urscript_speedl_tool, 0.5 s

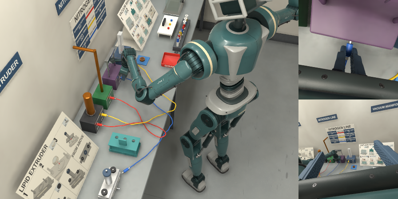R 508 838 1597, -100 7 4, 4 -3 100, 110. L -168 1439 1372, -21 97 7, 28 -1 96, 12. Base. Camera 1497, -1 77 64, 100 1 0

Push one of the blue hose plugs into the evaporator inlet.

speedl(in_tool([0.000, 0.000, 0.000, 0.00, 0.00, 0.00]), a=5) # right
rq_move(0) # right
speedl(in_tool([0.039, 0.002, 0.011, 0.00, 0.07, -0.01]), a=5) # left
rq_move(255) # left
set_base([-0.001, 0.000, 0.001])
